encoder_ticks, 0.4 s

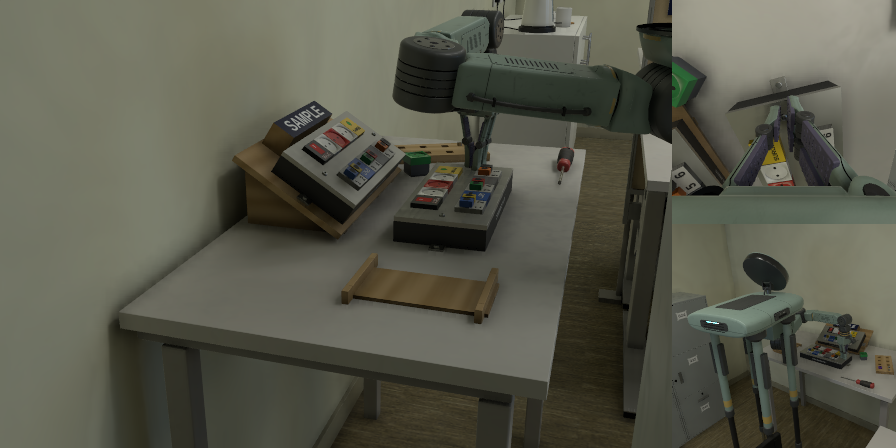R joints -17 97 82 122 81 93 6, 512 -287 61, 0 0 -100, -93 38 0, 8. Torso joints 618. Base. Camera 495 1167 464, 18 -92 -35, -98 -19 -1
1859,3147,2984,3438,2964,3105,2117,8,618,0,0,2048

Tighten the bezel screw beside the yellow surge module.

1859,3104,2964,3450,2987,3146,2733,0,620,0,0,2048
